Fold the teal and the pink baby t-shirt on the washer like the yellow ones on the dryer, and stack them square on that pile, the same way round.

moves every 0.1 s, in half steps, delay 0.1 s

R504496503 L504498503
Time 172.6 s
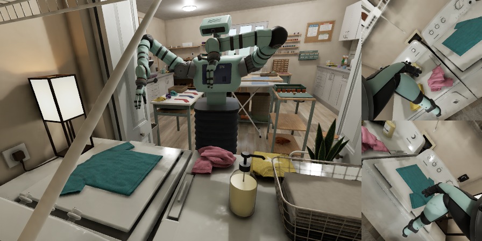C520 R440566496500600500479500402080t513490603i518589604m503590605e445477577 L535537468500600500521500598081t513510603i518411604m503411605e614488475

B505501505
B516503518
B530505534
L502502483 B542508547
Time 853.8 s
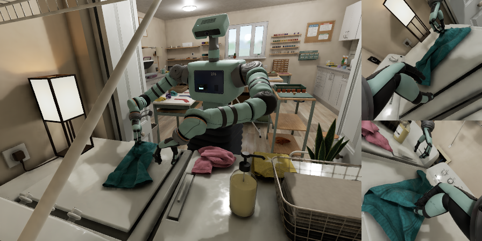C520 R442601447501599486510486401000t513531605i518541605m503539606e433572548 L481594390490599502598511482035t513485605i518437606m503437605e576548409

R500500503 L483498497498492501500t500494499i500505499m500502499
R497504502 L478500496500490500500t500498500i500502500m500502500
R497504502 L473502497500488500500
R497506502 L472508495500486500500
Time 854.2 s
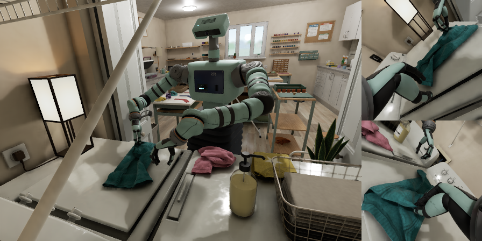C520 R441602447501599486509486401000t513531605i518541605m503539606e433573548 L478595389489599502599511487029t513481604i518440605m503438605e573548410

R497506502 L473512497500484500500
R498508501 L474514498498484501500
R501508502 L479518498498484501500
R501508502 L484522499498484501500
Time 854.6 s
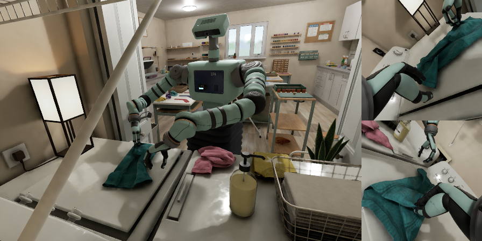C520 R440604447502599486509486401000t513531605i518541605m503539606e434573548 L472598388489599501599511498031t513482605i518439606m503439605e567549412

R500508503 L488524501498484501500
R500508503 L491528501
R501506502 L495532503500496500500
R503504500 L498534504
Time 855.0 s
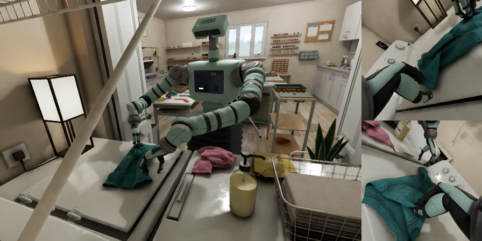C520 R440606447501599486510486401000t513531605i518541605m503539606e434574549 L468604388489599499599511508031t513482605i518439606m503439605e563551414

R503504500 L501530502
L503518500
hold
hold
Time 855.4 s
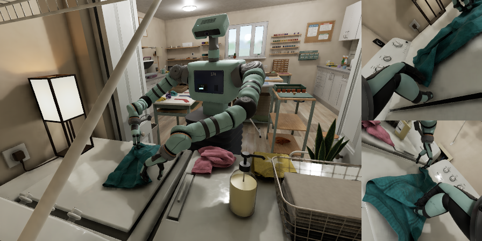C520 R440608447501599486509486401000t513531605i518541605m503539606e435575549 L467611388489599499599511509031t513482605i518439606m503439605e561554417

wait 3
L502498503
L502500503
L501502502
L503504500
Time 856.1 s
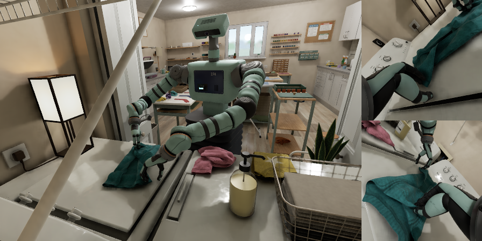C520 R440608447501599486510486401000t513531605i518541605m503539606e435575549 L467611388489599499599511509031t513482605i518439606m503439605e561555417

L504502502
L502502503
L501504502
hold
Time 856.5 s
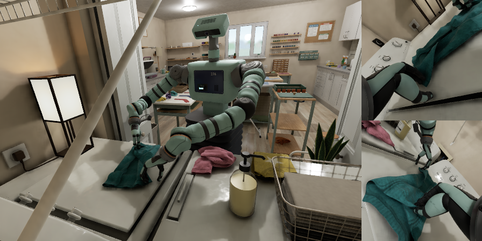C520 R440608447501599486510486401000t513531605i518541605m503539606e435575549 L467612388489599499599511509031t512482605i518439606m503439605e560555417

L503502500
Lt501501500
hold
hold
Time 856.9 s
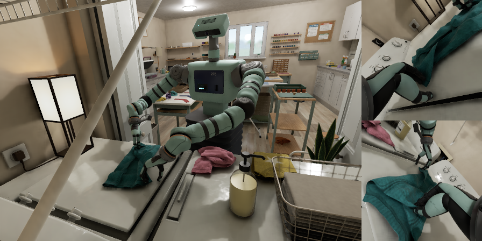C520 R440608447501599486510486401000t513531605i518541605m503539606e435575548 L467612388489599499599511509031t513482604i518439606m503439605e560555418

hold
Lt500496500i500506500m500505500
L501502502500498503500
Lt500496500i500506500m500505500
L501502502498500504500t500495500i500507500m500505500
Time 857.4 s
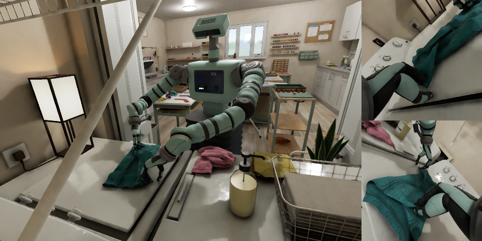C520 R440608447501599486510486401000t513531605i518541605m503539606e435575548 L467612388489599499599511510025t513481604i518444606m503443605e560555417

L501502502499500506500i500506500m500505500
Lt500495500i500507500m500506500
L501504502501500504500t500495500i500507500m500506500
Lt500495500i500507500m500506500
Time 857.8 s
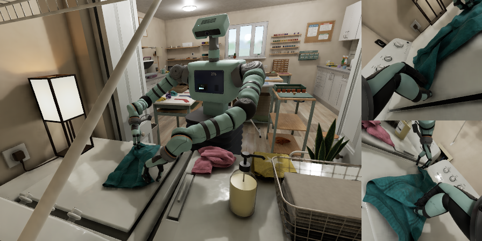C520 R440608447501599486510486401000t513531605i518541605m503539606e435575548 L467612388486599498599514510015t513478605i518451606m503449606e561556417

L501502502498500504500t500494500i500507499m500506500
L500502503499500506500t500494500i500507498m500506500
Lt500494500m500506500
L501502502500500503500t500494500m500506500
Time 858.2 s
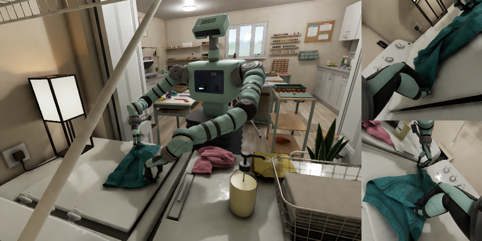C520 R440608447501599486510486401000t513531605i518541605m503539606e435575548 L466612388484599498598517510002t512473605i518460605m503456606e562557417

L500502500500500503500t500494499m500505499
L501502502501500504500t500493499
L501504502t500493499
L501502502500500503500
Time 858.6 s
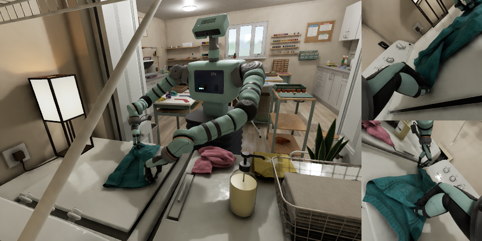C520 R440608447501599486510486401000t513531605i518541605m503539606e435575548 L466612388482598498598519510000t512469605i518461605m503460606e562557417

Lt500492499
Lt500492499i499499500
Lt500491499
Lt501491497i499503499m501504498
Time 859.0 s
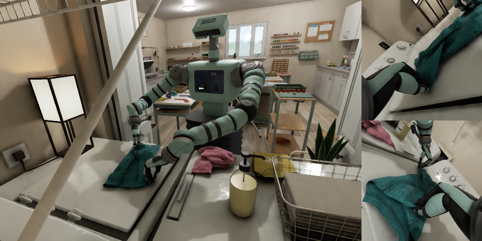C520 R440608447501599486510486401000t513531605i518541605m503539606e435575548 L466612387481598498598519510000t513467606i518459605m503459606e563558417

Lt501484494i499509497m501507497
Lt502477490i498515493m501509495
Lt503477490i498517492m501507496
hold
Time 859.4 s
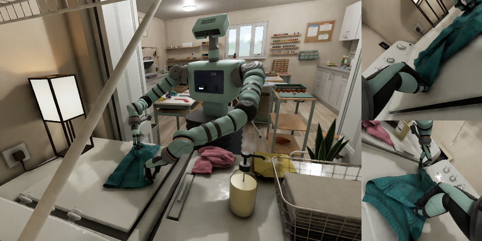C520 R440608447501599486509486401000t513531605i518541605m503539606e435575548 L466612387481598498598519510000t511461604i518459605m504463605e563558417

hold
L503490500500498500500i498514493
L503484500500496503500
L501478502500496503500
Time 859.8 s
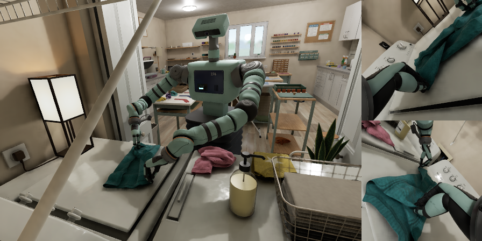C520 R440608447501599486509486401000t513531605i518541605m503539606e435575549 L466611387481598497597520511000t511459604i518460605m503463605e563557417

L498474501501496504500t504482492
L496472501501494504500
L493472500499492506500
L492476499499490506500t501504501i499498501m501496501
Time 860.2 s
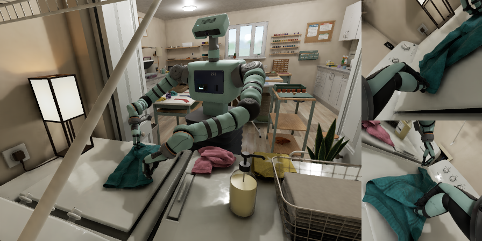C520 R440608447501599486510486401000t513531605i518541605m503539606e435575549 L465606387478597497596523515000t511458604i519461604m503463605e564555416

L490480500498488504500m501495501
L487482499498488504500
L487484499499490506500
L488488501501492504500t501502500
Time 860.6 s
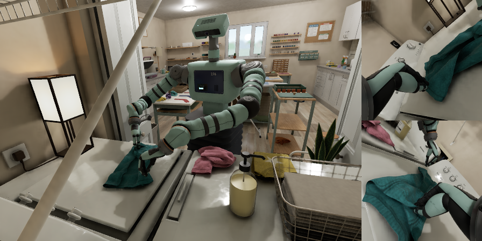C520 R440608447501599486510486401000t513531605i518541605m503539606e435575549 L461603386475597494594526522000t512460604i518456606m504460605e564553415

L491492501500494503500m499498501
L496494501t500503500i500502500
Lt500502500
Lt500502500
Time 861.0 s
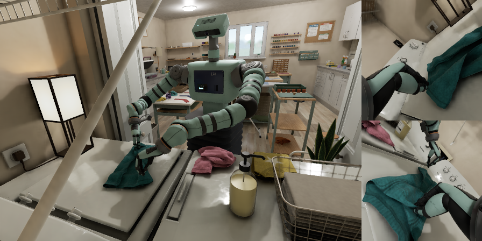C520 R440608447501599486510486401000t513531605i518541605m503539606e435575549 L459602386473596493593528526000t512461603i518457606m503461604e562553416

Li500501500m499497501
Lt500501500
hold
Lt500501499
Li500502499
hold
L505496504500498500500t500502500i501500500m499497501
L507496507500496497500t499509501i502493502m499491502
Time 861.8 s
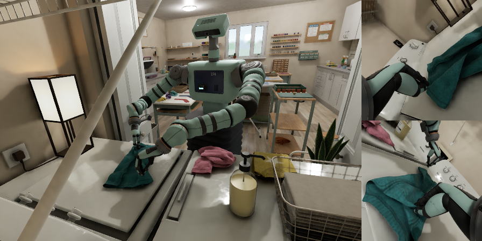C520 R440608447501599486510486401000t513531605i518541605m503539606e435575549 L459602386473596493593528526000t511461602i519458605m502460604e562553416

L509498509502492496500t499520502i501483502m499484502
L510498510502490496500t500522501i501483500m499484500
L511496512503488493500t501516501i499485499m500485500
L510496515504486492500t501508500i498492499m501491500e500492497
